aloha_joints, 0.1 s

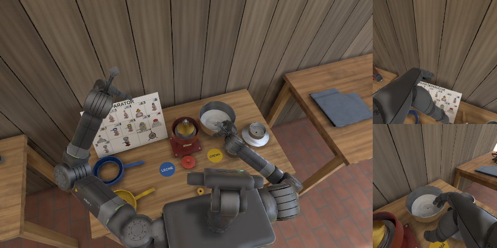R joints 17 35 -32 121 -1 -84 106, 481 -209 954, 48 36 -80, 60 -80 0, 71, tips 15 4 124, 24 90 125, 6 90 125, -10 40 66, -21 39 60. L joints 80 40 -31 107 50 -108 90, 520 232 1336, 41 -49 -77, -77 -64 0, 96, tips 15 12 123, 21 -106 124, 4 -106 125, -13 -107 122, -28 -104 102. Torso joints 377. Base. Camera -122 126 2040, 52 -13 -84, -23 -97 1
[1.403, 0.706, -0.533, 1.871, 0.881, -1.882, 1.573, 1.00, 0.015, 0.012, 0.123, 0.021, -0.106, 0.124, 0.004, -0.106, 0.125, -0.013, -0.107, 0.122, -0.028, -0.104, 0.102, 0.302, 0.607, -0.562, 2.119, -0.010, -1.459, 1.847, 0.74, 0.015, 0.004, 0.124, 0.024, 0.090, 0.125, 0.006, 0.090, 0.125, -0.010, 0.040, 0.066, -0.021, 0.039, 0.060, 0.377, 0.000, 0.000, 0.000]

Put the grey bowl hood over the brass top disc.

[1.403, 0.706, -0.533, 1.871, 0.880, -1.882, 1.574, 1.00, 0.015, 0.012, 0.123, 0.021, -0.106, 0.124, 0.004, -0.106, 0.125, -0.013, -0.107, 0.122, -0.028, -0.104, 0.102, 0.189, 0.656, -0.511, 2.128, -0.086, -1.464, 1.955, 0.74, 0.015, 0.004, 0.124, 0.024, 0.090, 0.125, 0.006, 0.090, 0.125, -0.010, 0.041, 0.067, -0.021, 0.039, 0.060, 0.377, 0.000, 0.000, 0.000]
